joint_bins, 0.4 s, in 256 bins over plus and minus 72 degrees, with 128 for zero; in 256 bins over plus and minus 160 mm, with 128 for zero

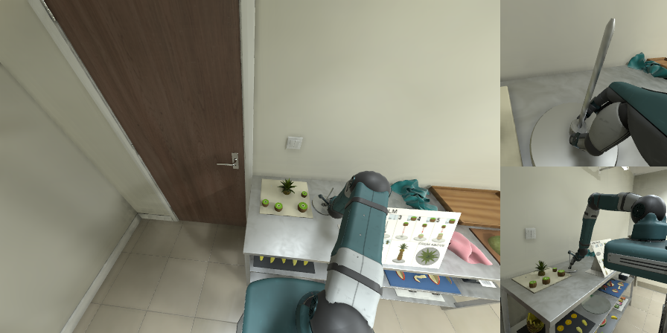R joints 24 69 94 -31 40, 649 -221 32, 41 25 -88, 58 -82 4, 10, tips 13 28 124, 17 63 125, 7 44 67. Torso joints 843. Base. Camera 22 181 919, 71 8 -70, 11 -99 0

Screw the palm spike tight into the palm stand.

128 134 131 104 151 0 129 128 128 128 128 128 128 128 125 128 128 128 128
